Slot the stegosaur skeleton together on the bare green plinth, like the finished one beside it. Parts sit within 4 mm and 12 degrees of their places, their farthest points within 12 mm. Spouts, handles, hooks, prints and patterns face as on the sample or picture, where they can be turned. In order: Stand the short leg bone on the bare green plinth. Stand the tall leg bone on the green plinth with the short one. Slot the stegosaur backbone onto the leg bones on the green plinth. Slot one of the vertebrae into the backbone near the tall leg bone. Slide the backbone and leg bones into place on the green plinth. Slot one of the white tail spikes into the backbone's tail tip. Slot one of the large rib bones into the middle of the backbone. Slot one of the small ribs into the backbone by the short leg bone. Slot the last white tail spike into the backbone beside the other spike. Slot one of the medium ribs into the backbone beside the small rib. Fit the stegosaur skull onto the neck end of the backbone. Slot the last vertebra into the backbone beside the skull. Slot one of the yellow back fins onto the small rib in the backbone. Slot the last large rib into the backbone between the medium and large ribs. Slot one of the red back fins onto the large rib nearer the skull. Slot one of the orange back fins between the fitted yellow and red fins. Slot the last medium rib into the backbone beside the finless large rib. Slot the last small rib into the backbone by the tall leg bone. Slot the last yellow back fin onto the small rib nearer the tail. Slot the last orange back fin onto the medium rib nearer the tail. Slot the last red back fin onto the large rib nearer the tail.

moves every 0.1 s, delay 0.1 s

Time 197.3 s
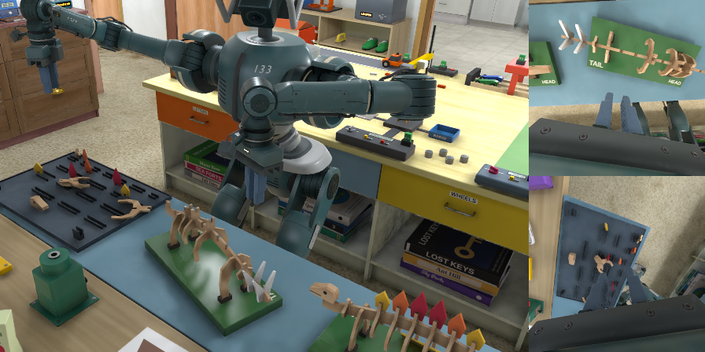C529 R355621584500600499508501600031e382598647 L497635468499600500440500580015e574584481

R498538466500510500500 L538489486
R498540464500511500500 L537489485
R499541464500511501500 L537489485
R499541465500511501500 L538489485
R498541464499511500500 L538489486
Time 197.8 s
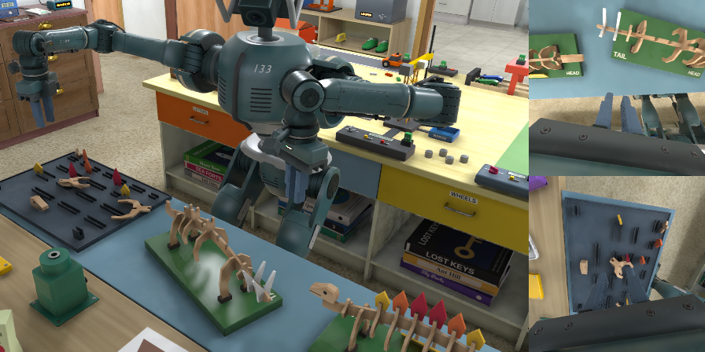C529 R353641565500600500528501596031e378597636 L519629459499600500440500580015e588590487

R498540464499511500500 L537490486
R498540465499511500500e496504466 L536490486
R498539466500511501500 L533491487
R498536467500510501500 L530492489
R499532472500508500500 L524494491
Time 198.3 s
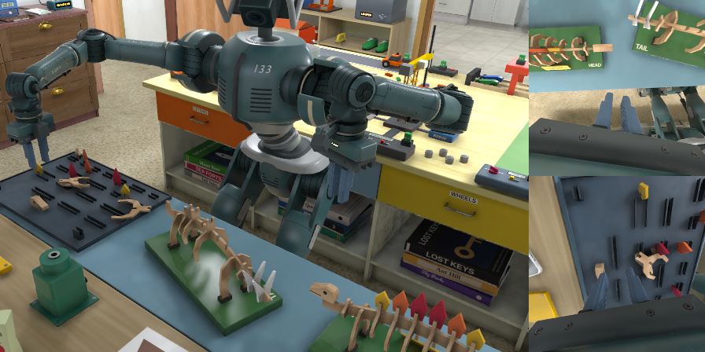C529 R352663547500600499547501588031e375600618 L538623452499600500440500580015e596595492

R499526477499507500500 L520495493
R499518483499505500500 L515497495
R499512489499503501500 L510498496
R500506495500502501500 L505499498
hold
